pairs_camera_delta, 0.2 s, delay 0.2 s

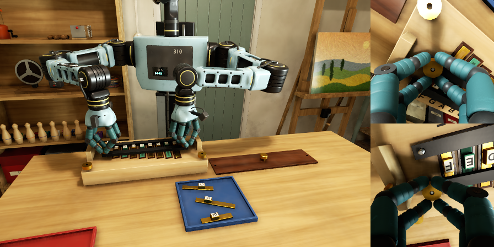R -254 75 714, -1 92 40, 100 2 -2, 1, tips 18 -12 130, 19 6 128, -19 9 129, -19 -8 128. L -2 59 760, -1 92 40, -71 28 -65, 4, tips 19 11 130, 19 -10 129, -19 -8 129, -19 11 129. Base. Camera 442, 1 -92 -40

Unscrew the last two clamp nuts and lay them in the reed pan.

R: position x=+0 y=+2 z=+1 rotation rx=-0.3 ry=+58.4 rz=+25.6 grip=+13 thumb thumb_x=+0 thumb_y=-3 thumb_z=+2 index index_x=+0 index_y=+9 index_z=+4 middle middle_x=+0 middle_y=+6 middle_z=+2 ring ring_x=+0 ring_y=-7 ring_z=+3 | L: position x=+0 y=+1 z=+0 rotation rx=-0.6 ry=+57.5 rz=+25.2 grip=+11 thumb thumb_x=+0 thumb_y=+5 thumb_z=+2 index index_x=+0 index_y=-5 index_z=+2 middle middle_x=+0 middle_y=-7 middle_z=+2 ring ring_x=+0 ring_y=+5 ring_z=+2
